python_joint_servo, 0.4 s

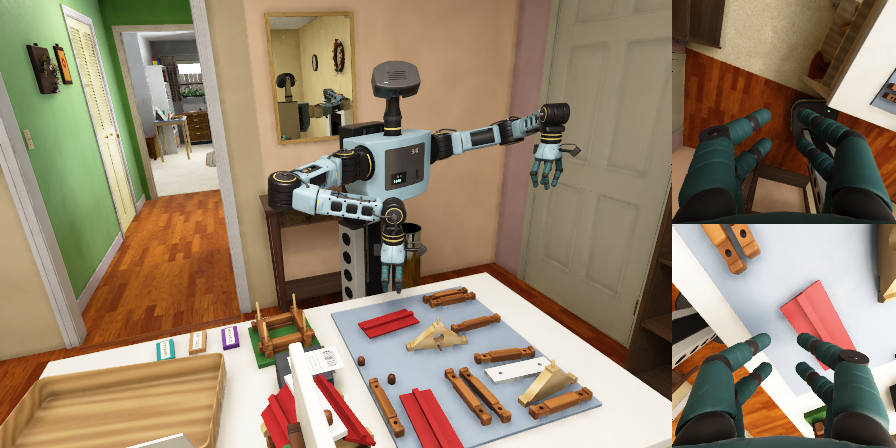R joints 85 81 -99 128 81 -81 97, 361 -300 102, 0 -1 -100, 67 -75 0, 26, tips 18 -21 131, 19 21 131, -19 21 131, -19 -21 131. L joints 102 61 -82 99 -81 107 -49, 465 295 302, 0 0 -100, 0 -100 0, 27, tips 19 22 131, 19 -22 131, -19 -22 131, -19 22 131. Torso joints 702. Base. Camera 1081 -997 674, -76 54 -36, 59 80 -5
right.servo_j([1.491, 1.412, -1.724, 2.242, 1.410, -1.406, 1.687])
right.gripper.move(0.026)
right.move_thumb(0.018, -0.021, 0.131)
right.move_index(0.019, 0.021, 0.131)
right.move_middle(-0.019, 0.021, 0.131)
right.move_ring(-0.019, -0.021, 0.131)
left.servo_j([1.785, 1.057, -1.428, 1.732, -1.414, 1.875, -0.863])
left.gripper.move(0.027)
left.move_thumb(0.019, 0.022, 0.131)
left.move_index(0.019, -0.022, 0.131)
left.move_middle(-0.019, -0.022, 0.131)
left.move_ring(-0.019, 0.022, 0.131)
torso.move(0.702)
base.move(0.000, 0.000, 0.000)

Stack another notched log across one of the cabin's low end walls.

right.servo_j([1.472, 0.908, -1.758, 2.070, 1.386, -1.367, 1.668])
right.gripper.move(0.027)
left.servo_j([1.785, 1.059, -1.427, 1.733, -1.412, 1.875, -0.862])
